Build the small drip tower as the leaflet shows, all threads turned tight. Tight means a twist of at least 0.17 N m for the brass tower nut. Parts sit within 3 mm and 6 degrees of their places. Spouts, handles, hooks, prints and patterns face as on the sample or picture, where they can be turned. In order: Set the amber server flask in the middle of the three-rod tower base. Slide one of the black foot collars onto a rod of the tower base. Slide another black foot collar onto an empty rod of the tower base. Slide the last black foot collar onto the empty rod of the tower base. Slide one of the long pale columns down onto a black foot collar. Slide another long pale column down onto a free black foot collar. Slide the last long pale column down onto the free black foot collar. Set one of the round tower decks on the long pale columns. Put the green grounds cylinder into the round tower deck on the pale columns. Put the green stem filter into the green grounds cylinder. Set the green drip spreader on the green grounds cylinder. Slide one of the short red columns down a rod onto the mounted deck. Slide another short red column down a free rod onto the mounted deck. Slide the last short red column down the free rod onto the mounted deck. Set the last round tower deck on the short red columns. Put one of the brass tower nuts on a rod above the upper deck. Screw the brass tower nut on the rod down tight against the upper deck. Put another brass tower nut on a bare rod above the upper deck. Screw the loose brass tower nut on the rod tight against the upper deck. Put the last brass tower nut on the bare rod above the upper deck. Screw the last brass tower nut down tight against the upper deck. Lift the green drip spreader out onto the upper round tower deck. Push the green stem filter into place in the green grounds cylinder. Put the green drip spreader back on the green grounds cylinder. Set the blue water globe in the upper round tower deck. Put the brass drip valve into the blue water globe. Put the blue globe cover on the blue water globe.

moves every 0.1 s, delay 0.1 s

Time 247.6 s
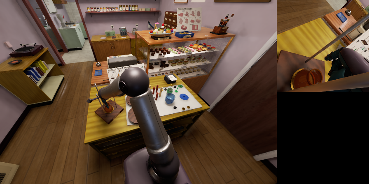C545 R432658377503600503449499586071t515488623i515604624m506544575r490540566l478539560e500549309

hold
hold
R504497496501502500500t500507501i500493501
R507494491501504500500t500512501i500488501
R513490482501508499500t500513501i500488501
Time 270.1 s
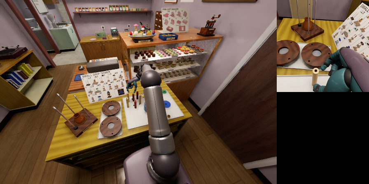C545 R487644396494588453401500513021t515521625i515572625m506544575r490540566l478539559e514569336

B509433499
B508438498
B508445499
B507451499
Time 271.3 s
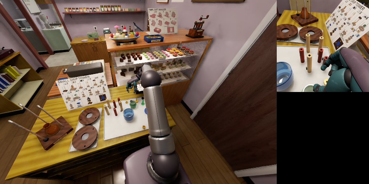C545 R487644396494588453401500513021t515521625i515572625m506544575r490540566l478539559e518569338

hold
R500507504501500500500
R498516510502500500500
R496528518503499500500
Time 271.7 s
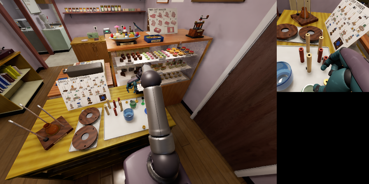C545 R487645397495588454401500513021t515521625i515572625m506544575r490540566l478539559e518569338

R493537525504498500500
R491544530505497500500
R491548532505497500500
R493549529504498500500
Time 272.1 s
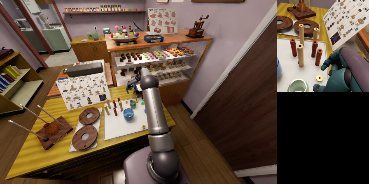C545 R485657406496590457400500510021t515521625i515572625m506544575r490540566l478539559e517580344

R497548524503498500500
R501543514
R504538506501500500500
R505529500
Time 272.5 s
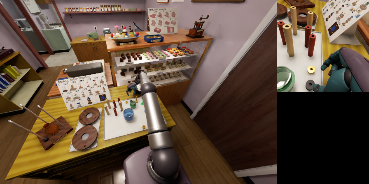C545 R484673414497591460400500508021t515521625i515572625m506544575r490540566l478539559e518599352

R504520497500501500500
R503511497
hold
hold
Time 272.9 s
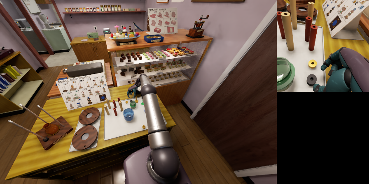C545 R485680413497591460400500509021t515521625i515572625m506544575r490540566l478539559e519603353

hold
R500503497
R500508495
R499514492
R499518490e493503500
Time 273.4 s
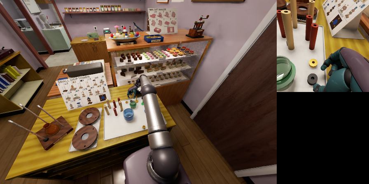C545 R485682413497591460400500509021t515521625i515572625m506544575r490540566l478539559e519603353

R499519490e495503500
R500519490e494504500
R500514492e499504502
R500510494e499504502
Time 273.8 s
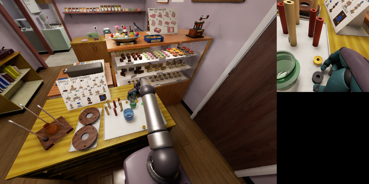C545 R484689410497591460400500509021t515521625i515572625m506544575r490540566l478539559e517604353

Re499503501
hold
R501500499
Rt500506500i500496500
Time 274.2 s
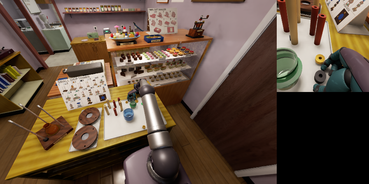C545 R484690409497591460400500509021t515521625i515572625m506544575r490540566l478539559e517604353

hold
Rt500506500
Rt499506499i499496500
Rt499506499
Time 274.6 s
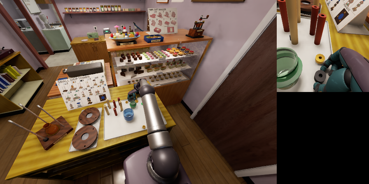C545 R484690409497591460400500509016t516525625i516568625m506544574r490540566l478539559e517604353

Ri500496500
Rt500503499i501498499
Rt500510498i501492498m500500498r500500498l500501499
Rt501516496i502486496m500500497r500500497l501500497
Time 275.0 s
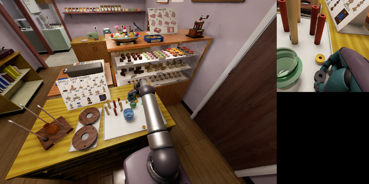C545 R484690409497591460400500509013t516527624i515567625m506544574r490540566l478539559e517604353

Rt501518495i502484496m500500497l501501497
R500499499m500500497r500500497
R499495499m500500497r500500497l501501498
R498489499500501500500t500512497i501489497m500500497l500500498
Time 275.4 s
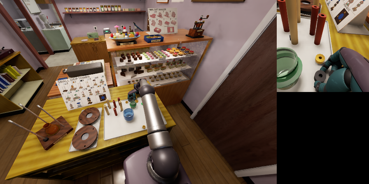C545 R484690409497591460400500509011t516528624i515565625m506544570r490540562l479540556e517604353

R495479498501502500500t500507498i501493498m500500497r500500497l500500498
R490470498501503500500m500500497l500500498
R482461496502505500500m500500497r500500497l500501498
R474455495502507500500m500500497r500501497l500501498
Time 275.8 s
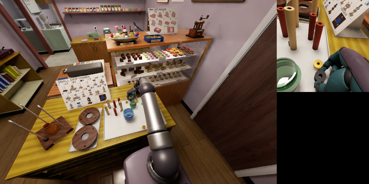C545 R482684409496592461401500511012t516528624i515566625m506544567r490540560l479540554e516599351

R467450492502509500500
R463448490502510500500
R459448487501511500500m500501499r499501499
R458449485501512500500e480458471
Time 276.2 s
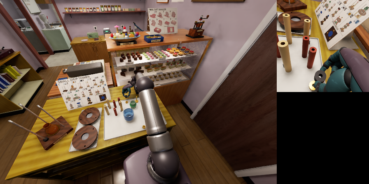C545 R469665406491593464403500523012t516528624i515566625m506544564r490541557l478541552e510580343

R456451483500512500500
R455452481500513500500
R455454480500513500500
R455455478500514500500
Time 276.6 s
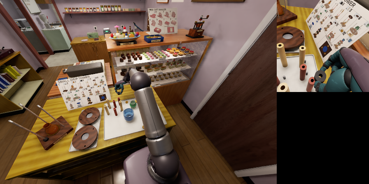C545 R455651401487593465406500535013t516528624i515566625m507545564r490542557l478541552e505570335

R454457477499513501500
R453459475499514501500
R453460473498513501500e483477464
R452461472499514501500
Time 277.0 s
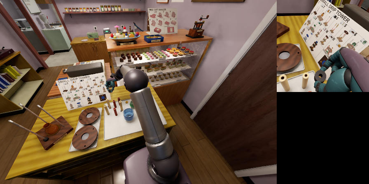C545 R439637394481592467413500550013t516528624i515566625m507545564r490542557l478541552e501559323

R452462471499514501500
R452464470499514502500
R452466469498513502500
R452467468498512502500
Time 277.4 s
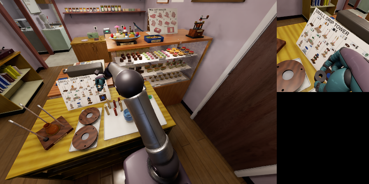C545 R422625385475592469422500563013t516528624i515566625m507545564r490542557l478541552e495552311

R451468467498512501500
R450469467499512501500
R450471466499512502500e480498468
R449473465499511502500
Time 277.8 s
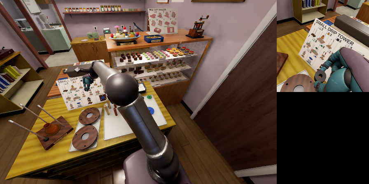C545 R405614374469591471432500573013t516528624i515566625m507545564r490542557l478541552e491549300

R449474464499510501500
R448476464500509501500
R448478463500509501500
R448480463500508501500
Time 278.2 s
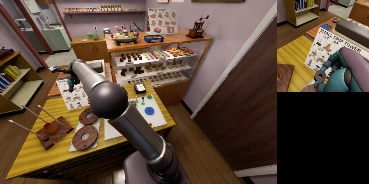C545 R387606362465590474441500581013t516528624i515566625m507545564r490542557l478541552e484550290

R448483462500507500500
R447485462500506500500
R447491462501505499500
R449496463
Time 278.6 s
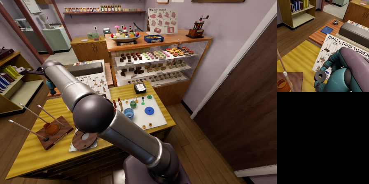C545 R369600350463590477448500585013t516528624i515566625m507545564r490542557l478541552e474555284

R454505467501502499500e467534493
R462511472501501499500
R472517479
R483519486501500499500
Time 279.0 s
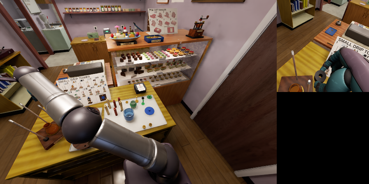C545 R352603339464591479450500587013t516528624i515566625m507545564r490542557l478541552e462567281

R492517492
R497514496
hold
hold
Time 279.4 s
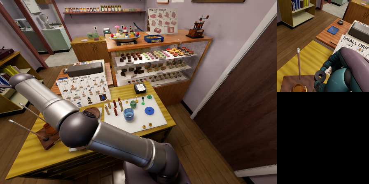C545 R349608337465591480450500587013t516528624i515566625m507545564r490542557l478541552e460570280

hold
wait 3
R503499499
hold
hold
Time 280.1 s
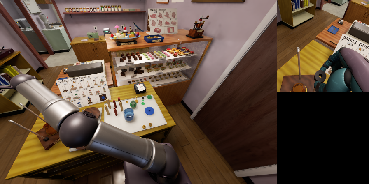C545 R350609337465591480450500587013t516528624i515566625m507545564r490542557l478541552e460570280

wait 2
R502500499
R502502499500500499500
R502505499
R502508499
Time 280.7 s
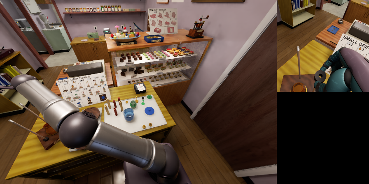C545 R350609337465592480450500587013t516528624i515566625m507545564r490542557l478541552e460569279

R502511500
R502515499
R501523499
R501532499
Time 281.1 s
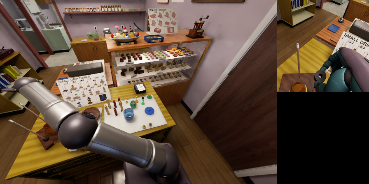C545 R350615337466592480450500587013t516528624i515566625m507545564r490542557l478541552e460570279

R502541499
R502548499
R502552499500500500500
R502554500
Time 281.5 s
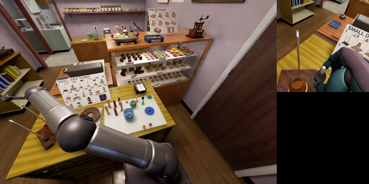C545 R350628337466592480450501587013t516528624i515566625m507545564r490542557l478541552e459571278

R502555500t501507499r500501500e488518499
R502555500e488520499
R502555499
R501555499
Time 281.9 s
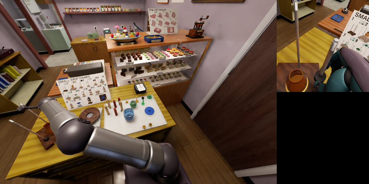C545 R350649337466592480450501587013t516527624i515566625m507545564r490543557l478541552e455578277

R502555499
R502555500
R502553500
R501552500
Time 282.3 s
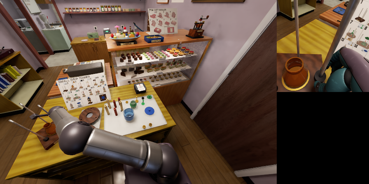C545 R350668337466592480450501587013t516527625i515566625m507545564r490543557l478541552e451586279

R501546499
R501538499
R502526499
R502516500t500506499i500495499
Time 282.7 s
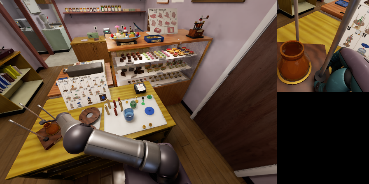C545 R350681337466592480450501587013t516527625i515566625m507545564r490543557l478541552e449592281

Rt500502500i500498500
R501502499t500499500i500501500
Rt500497500i500503500
Rt500495500i500505500
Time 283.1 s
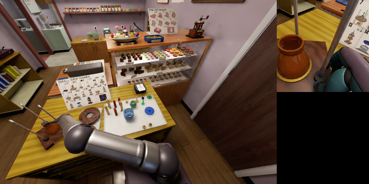C545 R350684337466592480450501587015t516526625i515567625m507545564r490543557l478541552e448595282

Rt499492500i500507500m500499505r500500503l500499503
Rt499492500i500508500m500500506r500500504
Ri500507500m500500506r500500504
Rt498496499i500503500m500500506r500498505l500500502
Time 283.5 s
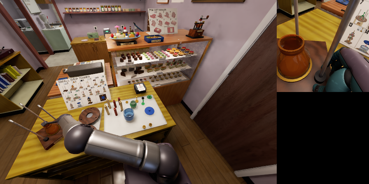C545 R350684337466592480450501587025t516519625i515575625m507544569r490542561l478540555e448595282

hold
Rt499499500i500498500r500498504l501499504
Rt500508499i500494499
Rt501516498i501488498m500500497r500500498l501500500
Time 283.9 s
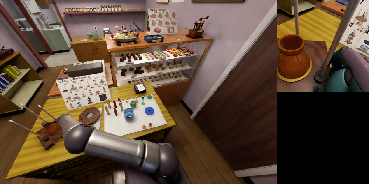C545 R350684337466592480450501587027t515517624i515576625m507544573r490540565l478539558e448595282

Rt502520496i502484497l501501497
Rt500497501i500503501m500500501r500500501l500500501
Rt499490502i499507502r500500502l500500502
Rt499489502i499508502l500500502
